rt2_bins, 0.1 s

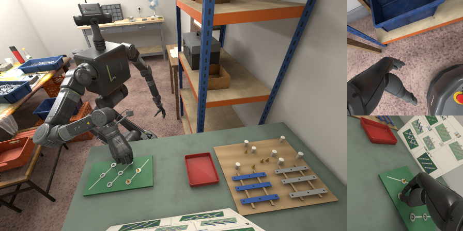R 453 -444 881, 0 0 -100, 87 -50 -1, 0, tips 15 38 125, 16 55 126, 7 44 72, -10 40 64, -22 39 58. L 102 400 347, -26 -48 -84, -57 -62 53, 96, tips 15 12 123, 21 -106 124, 4 -106 125, -13 -107 122, -28 -104 102. Base. Camera 828 -728 1472, -34 69 -65, 92 39 -6

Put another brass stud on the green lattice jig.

0 129 128 126 128 128 128 255 128 128 128 128 128 128 128 128 128 128 128 128 128 128 128 128 128 128 128 128 128 0 128 128 128 128 128 128 128 128 128 128 128 128 128 128 128 128 128 128
